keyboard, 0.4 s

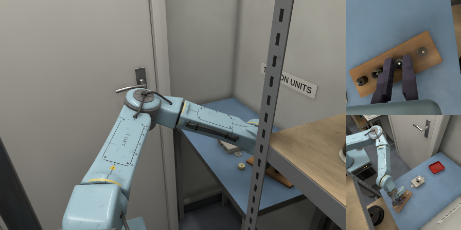R 322 565 641, 58 78 23, 36 0 -93, 14. Camera 609, -2 49 87, 100 5 0

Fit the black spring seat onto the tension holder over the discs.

> r20 x14
